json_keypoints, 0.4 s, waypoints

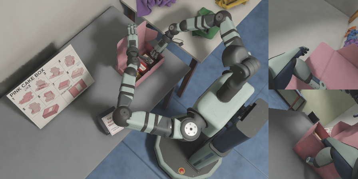R 522 -118 32, 0 24 -97, 6 97 24, 18, tips 13 25 103, 18 54 104, 4 56 104, -11 59 102. L 609 9 284, 49 -44 -75, -56 51 -66, 81, tips 12 31 89, 18 -110 90, 3 -111 91, -11 -111 88. Base. Camera 43 614 1585, 25 -28 -93, -71 -70 2
{"right": {"points": [521.2, -147.5, 148.4, 520.6, -136.5, 27.5, 522.9, -100.2, 36.6], "thumb": [13.3, 25.0, 103.4], "index": [17.6, 53.9, 104.3], "middle": [3.6, 56.3, 104.4], "ring": [-10.6, 58.8, 102.2]}, "left": {"points": [550.0, 62.5, 374.5, 580.5, 34.8, 251.1, 636.5, -16.0, 317.4], "thumb": [12.4, 31.4, 88.7], "index": [18.0, -110.3, 89.6], "middle": [3.1, -111.0, 90.7], "ring": [-10.6, -111.0, 87.7]}, "base": [0.0, 0.0, 0.000]}

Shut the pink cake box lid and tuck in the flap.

{"right": {"points": [520.6, -147.2, 149.5, 520.0, -140.4, 27.5, 522.8, -96.1, 38.6], "thumb": [12.8, 20.2, 104.8], "index": [17.6, 59.1, 105.3], "middle": [3.6, 58.4, 105.5]}, "left": {"points": [560.7, 63.6, 358.3, 591.3, 35.2, 235.1, 647.3, -15.3, 301.7], "thumb": [12.5, 31.6, 88.4], "index": [17.9, -110.1, 90.2], "middle": [3.2, -111.1, 90.6], "ring": [-10.8, -110.6, 87.6]}, "base": [0.1, 0.0, 0.000]}
